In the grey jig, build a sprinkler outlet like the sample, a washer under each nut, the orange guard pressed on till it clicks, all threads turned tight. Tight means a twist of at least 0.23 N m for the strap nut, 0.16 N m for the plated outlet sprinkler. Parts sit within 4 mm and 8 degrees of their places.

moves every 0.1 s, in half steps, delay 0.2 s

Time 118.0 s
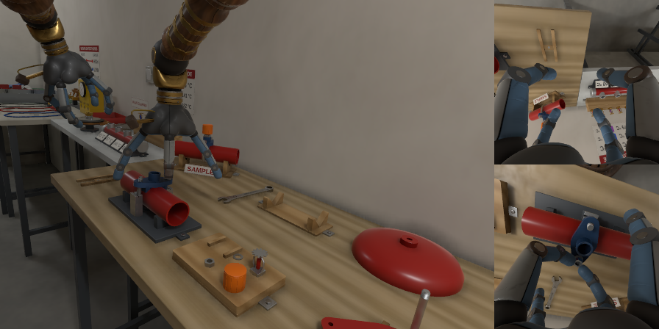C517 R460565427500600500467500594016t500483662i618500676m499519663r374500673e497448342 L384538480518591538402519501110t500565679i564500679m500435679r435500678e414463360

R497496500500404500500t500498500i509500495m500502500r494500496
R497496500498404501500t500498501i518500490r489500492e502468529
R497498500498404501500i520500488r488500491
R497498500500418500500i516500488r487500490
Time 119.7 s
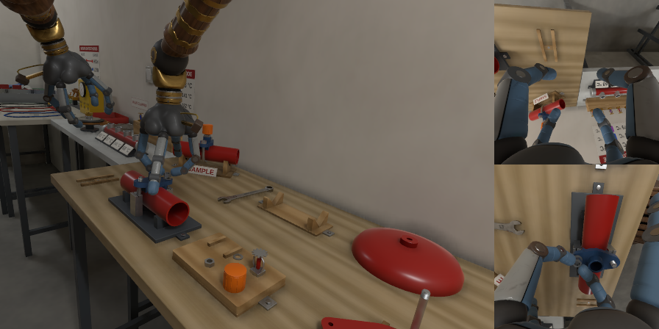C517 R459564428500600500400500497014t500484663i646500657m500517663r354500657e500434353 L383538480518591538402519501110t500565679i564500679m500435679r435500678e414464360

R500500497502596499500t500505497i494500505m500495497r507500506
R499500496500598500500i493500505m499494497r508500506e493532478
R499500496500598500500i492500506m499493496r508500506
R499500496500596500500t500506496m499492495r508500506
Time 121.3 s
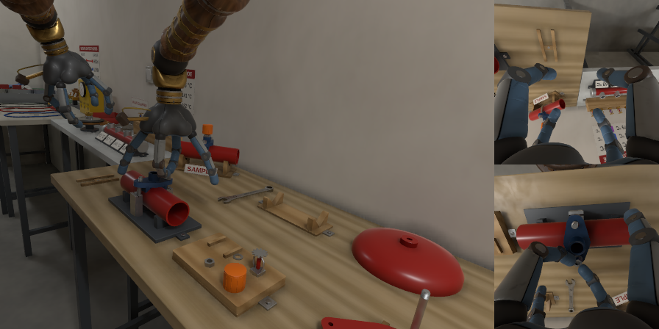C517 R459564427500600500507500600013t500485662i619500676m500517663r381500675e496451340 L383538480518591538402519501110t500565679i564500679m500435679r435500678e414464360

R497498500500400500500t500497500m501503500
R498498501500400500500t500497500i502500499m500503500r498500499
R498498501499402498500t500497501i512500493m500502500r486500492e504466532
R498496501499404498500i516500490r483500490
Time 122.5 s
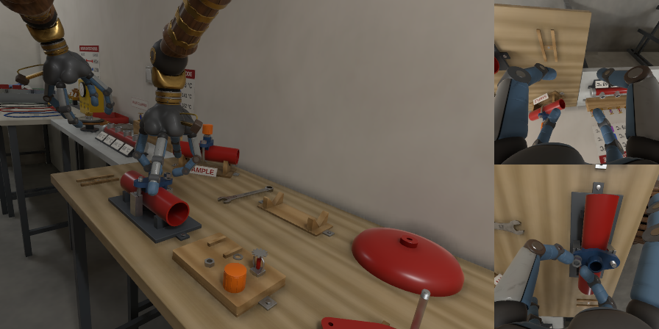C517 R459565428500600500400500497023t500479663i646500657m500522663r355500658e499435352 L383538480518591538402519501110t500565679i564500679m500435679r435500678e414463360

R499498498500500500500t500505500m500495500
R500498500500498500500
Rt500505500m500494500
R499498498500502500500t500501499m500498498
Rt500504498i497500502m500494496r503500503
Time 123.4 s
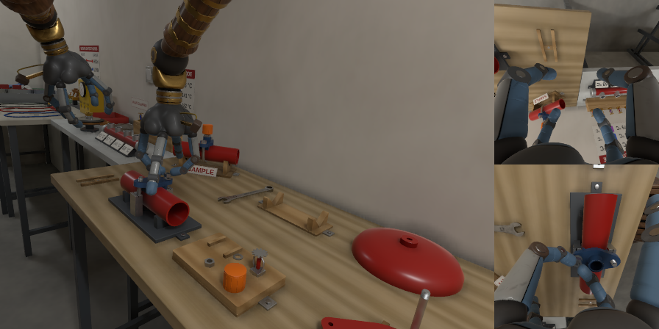C517 R459564428500600500400500504011t500485663i642500660m500516662r359500662e499434353 L383538480518591538402519501110t500565679i564500679m500435679r435500678e414463360

R499500496502598499500m500494496r505500504e493532478
R499500496500598500500t500505497i493500505m500493496r506500504
R499500496500598500500i493500505m500492495r507500505e490534477
R498500497502598499500t500505496i493500504m500491494
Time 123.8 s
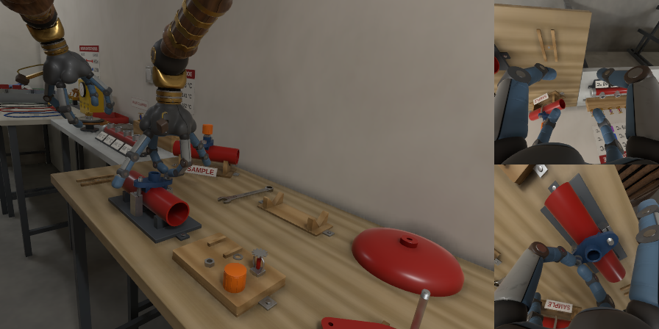C517 R459564428500600500428500569010t500485662i634500667m500516662r364500666e499440348 L384537480518591538402519501110t500565679i564500679m500435679r435500678e414463360

R498502497502598499500t500506496i495500503m500489493r506500504e487538477
R498502497500584500500i495500503m500489492r505500503
R498500497500546500500t500507495i494500503m500488491r505500503
Ri494500503m500487490r505500502
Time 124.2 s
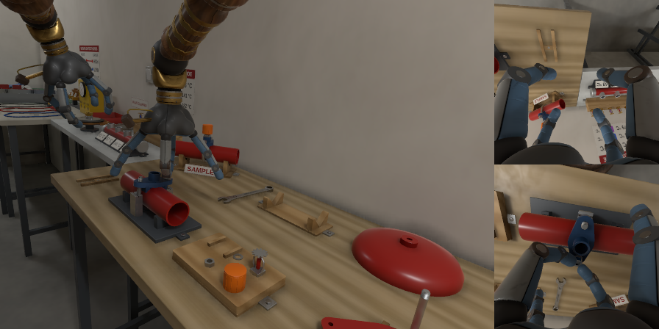C517 R459564427500600500495500600010t500486662i626500672m500516663r372500671e497448342 L383538480518591538402519501110t500565679i564500679m500435679r435500678e414463360

Ri495500503r505500502
Ri495500502m500487491r505500502
Rt500504497i497500501m500491494r502500501
R499500498500500500500t500501500i501500499m500498499r499500500
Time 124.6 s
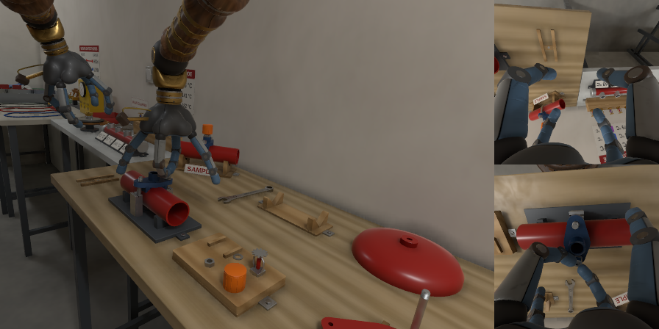C517 R459564427500600499507500600010t500486662i620500675m500516663r379500674e496451340 L383538480518591538402519501110t500565679i564500679m500435679r435500678e414463360

R499500498500488500500t500499500i504500498m500501500r497500499
R497500500500450500500t500498500m500502500e505480516
R497500500500416500500t500497500m500503500
R500500500500402500500t500497500m501503500e509462531
R497500500500400500500t500495500i507500496m501505500r494500496
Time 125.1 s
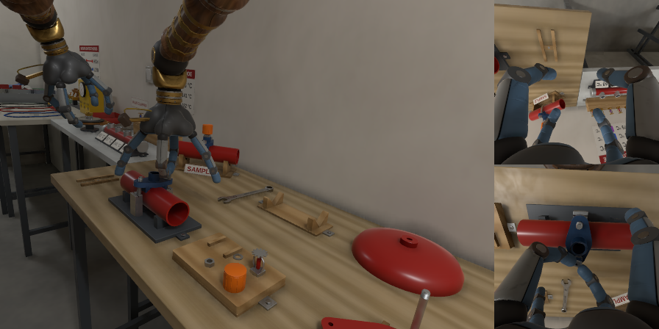C517 R459565427500600500491500600012t500485662i620500675m499517663r377500674e497449341 L383538480518591538402519501110t500565679i564500679m500435679r435500678e414463360

R498496501500402500500i514500491r486500491e505464529
R496496501500402500500i516500490m500501500r484500489
R497498500500404500500t500499501i513500491r486500490e502470529
R496500498498404501500i510500493r490500492
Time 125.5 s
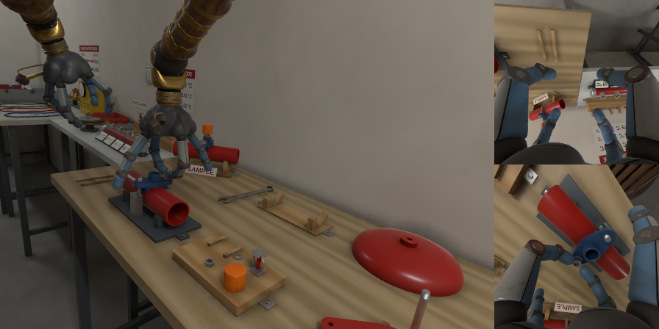C517 R459565427500600500424500565022t500480662i627500671m500522663r371500670e499441347 L383538480518591538402519501110t500565679i564500679m500435679r435500678e414463360

R497496500500426500500i508500494
R499496498500464500500i506500495r496500497
R499500498500488500500
R499500498
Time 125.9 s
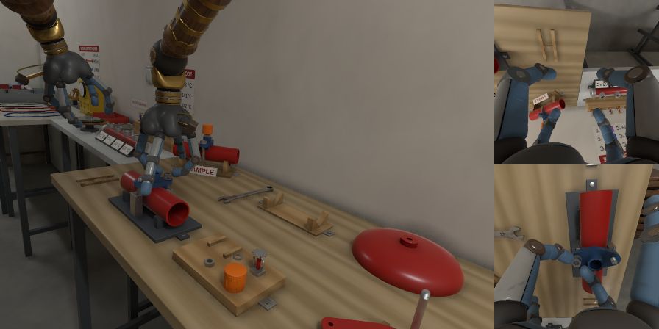C517 R459565428500600500400500502023t500479663i643500660m500521663r356500659e499435352 L383538480518591538402519501110t500565679i564500679m500435679r435500678e414464360

hold
hold
R499498498500500500500t500503500m500497500
R502498499t500505500m500495500
Rt500505500m500495500
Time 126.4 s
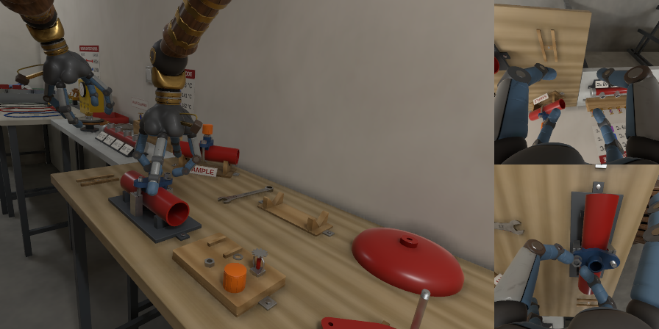C517 R459565428500600500400500497023t500479663i645500658m500521663r354500658e499435352 L383538480518591538402519501110t500565679i564500679m500435679r435500678e414464360

Rt500504500m500495500
Rt500501498i499500501m500497497
R499498498500508500500t500502497i496500504m500496496r503500503
R499500498500544500500t500504498i494500505m500494496r505500504e496510495
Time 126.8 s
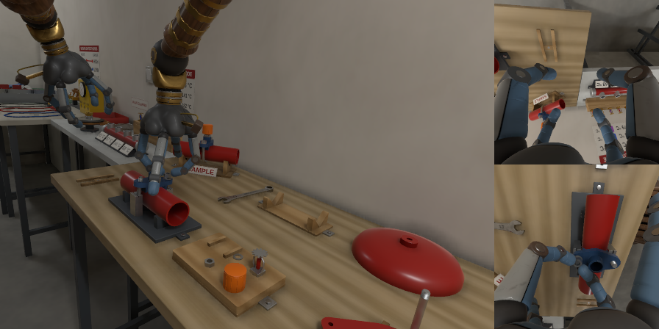C517 R459565428500600500400500496014t500484663i645500658m500517664r354500658e499435352 L383538480518591538402519501110t500565679i564500679m500435679r435500678e414464360

R500500497500580500500t500505498i492500506m500494497r505500505
R500500497500594500500i492500506m499493496r506500505e495528481
R499500496500598500500t500505496i492500506m499492495r508500506
R498500497502598499500t500505496i493500505m499491494
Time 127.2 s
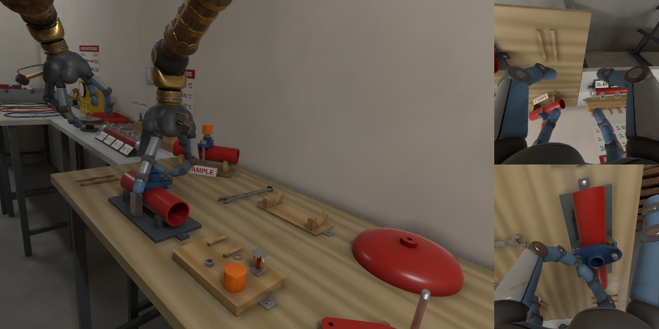C517 R459565428500600500404500529013t500484663i639500663m501517663r359500662e499437350 L383538480518591538402519501110t500565679i564500679m500435679r435500678e414463360

R498500497502598499500t500506496i492500505m499490494r506500504e490534477
R498500497500596500500i493500504m499489493r507500504
R498500497500596500500t500507495i492500504m499488492r508500505
R498502497502586499500i493500504m499487491r508500505e488532481
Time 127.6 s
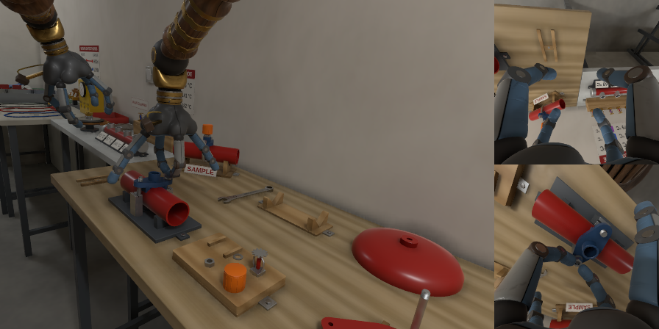C517 R459564427500600500451500587013t500485663i630500669m500517663r367500667e498444345 L384538480518591538402519501110t500565679i564500679m500435679r435500678e414463360

R498502497502548499500i493500504r508500505
hold
Rt500507495i495500502m500486490r505500502
hold
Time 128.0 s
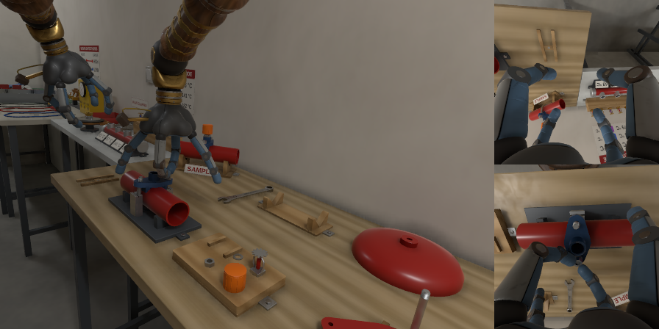C517 R459564427500600500507500600012t500485662i621500674m500517664r376500673e496450340 L383538480518591538402519501110t500565679i564500679m500435679r435500678e414463360

R499498498500500500500i497500501r503500501
Rr503500501
hold
hold
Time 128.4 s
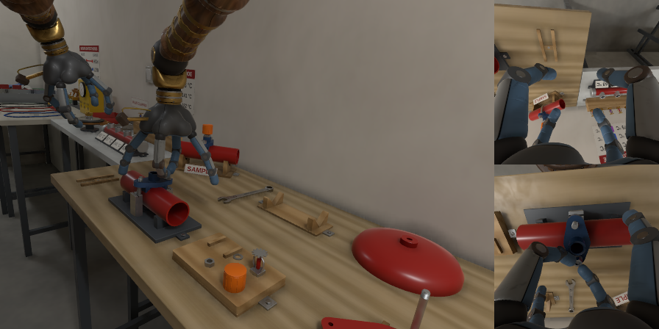C517 R459564427500600500509500600012t500485662i616500676m500517664r382500676e497450340 L383538480518591538402519501110t500565679i564500679m500435679r435500678e414463360

R499500498t500505496m500489492
R499502498500492500500t500502499m500496498
R499502498500458500500t500499500m500501500r499500500
R500500500500420500500t500498500e508470527
R497500500500402500500t500497500m501503500
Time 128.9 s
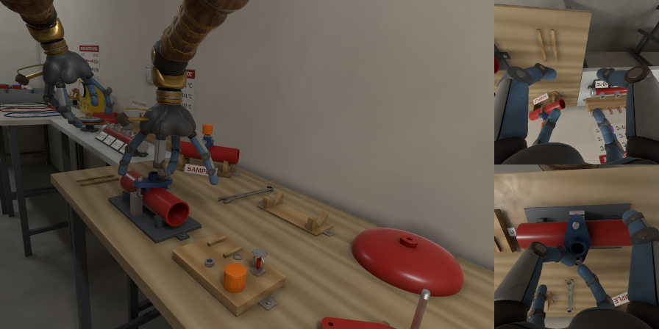C517 R459565427500600500501500600012t500485662i616500677m499517664r384500676e497450340 L383538480518591538402519501110t500565679i564500679m500435679r435500678e414463360

R497500500500400500500t500497500m501503500e506464531
R497498500500402500500t500496500i504500498m500504500r497500498
R497496500500402500500i514500493r486500492
R494498499498404501500i517500491m500501500r481500489e500470530
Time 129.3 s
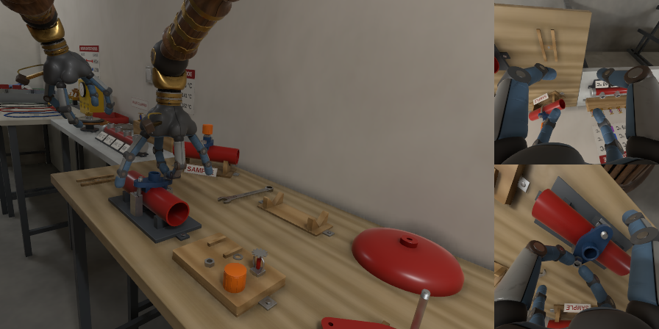C517 R459565428500600500433500575018t500482662i616500676m499520663r383500676e499443346 L384538480518591538402519501110t500565679i564500679m500435679r435500678e414463360

R497498500499406498500i516500490r480500487
R498498501500420500500i515500490r486500490
R499498498500454500500i512500491r491500493e498486514
R499498498500484500500i508500493r495500496
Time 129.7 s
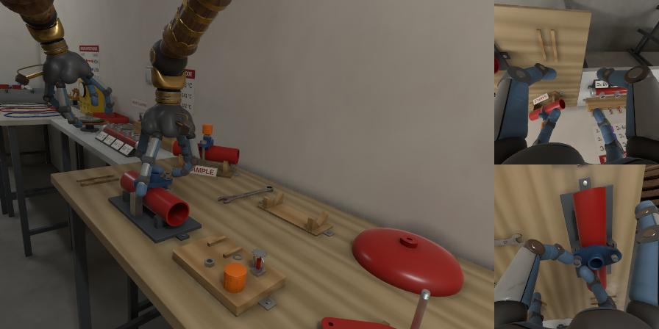C517 R459565428501600500401501510023t500479662i634500667m499522664r362500664e499436352 L383538480518591538402519501110t500565679i564500679m500435679r435500678e414464360

Ri503500497r497500497
Ri505500496
Ri505500496
Ri504500496
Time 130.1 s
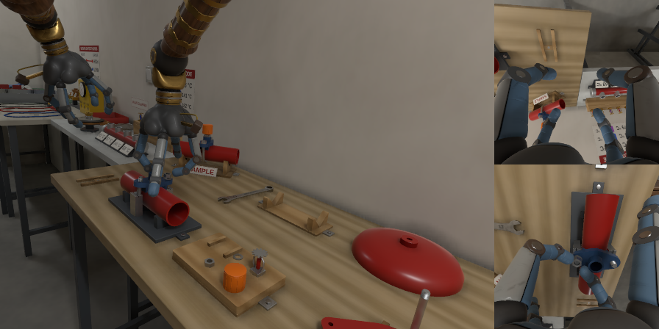C517 R459565428500600500400500497023t500479662i641500662m499522663r355500659e499434353 L383538480518591538402519501110t500565679i564500679m500435679r435500678e414464360

Rt500504500m501495499
R499498498500498500500m501494499
Rt500504501m500494500
Rt500500501m500499499
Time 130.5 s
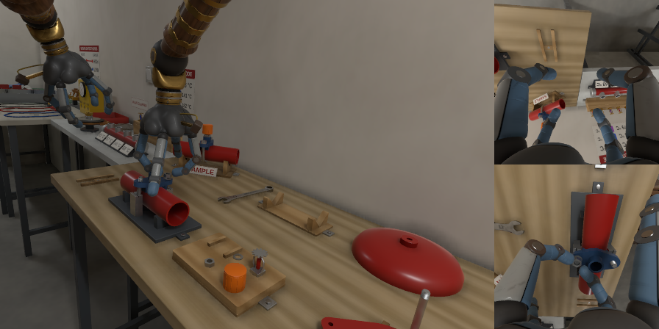C517 R459565428500600500400500497018t500481662i643500661m500519663r354500658e499434353 L383538480518591538402519501110t500565679i564500679m500435679r435500678e414464360

R499500498500502500500t500503498i503500498m500496497r502500502
Ri500500499m500495496r505500504
R499498498500516500500t500504498i497500502r507500506
R499498498500554500500i493500506m500494497r508500506
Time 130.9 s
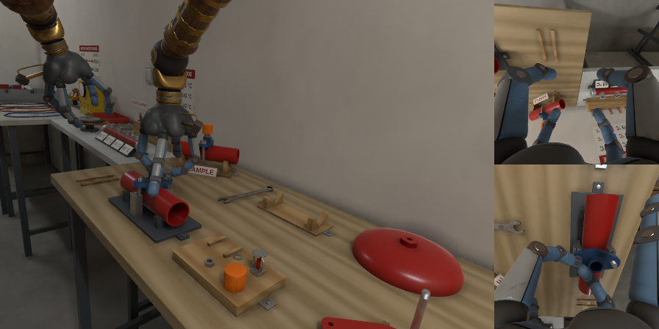C517 R459565428500600500400500497012t500484662i643500660m500516662r355500658e499434353 L383538480518591538402519501110t500565679i564500679m500435679r435500678e414464360

R499500496502586499500i492500506r508500506e497526482
R499500496502596499500t500504497i492500506m499494496r508500506
R499500496500598500500m499493496r507500505
R499500496500598500500t500505497i494500504m500492495r508500505e491534479
